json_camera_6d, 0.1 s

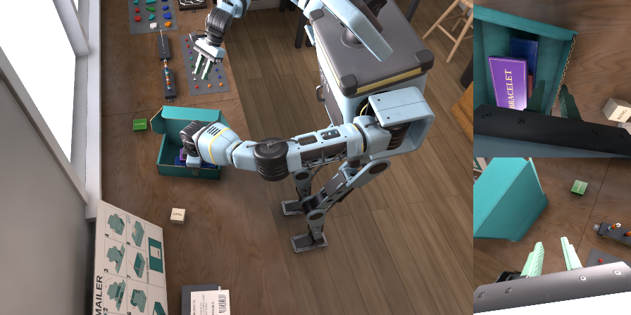R -134 -318 1445, -37 80 47, -70 -57 43, 32. L -147 42 1416, -4 57 82, -8 82 -57, 26. Base. Camera 1252, 3 -57 -82
{"right": {"position": [-0.134, -0.318, 1.445], "rotation": [-0.611, 0.173, -0.773, -0.702, -0.571, 0.426], "gripper": 0.032}, "left": {"position": [-0.147, 0.042, 1.416], "rotation": [0.996, 0.090, -0.014, -0.082, 0.817, -0.571], "gripper": 0.026}, "base": [0.000, 0.000, 0.000]}

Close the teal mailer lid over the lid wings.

{"right": {"position": [-0.134, -0.318, 1.445], "rotation": [-0.611, 0.174, -0.773, -0.702, -0.571, 0.427], "gripper": 0.032}, "left": {"position": [-0.146, 0.042, 1.416], "rotation": [0.996, 0.089, -0.014, -0.081, 0.817, -0.571], "gripper": 0.000}, "base": [0.000, 0.000, 0.000]}
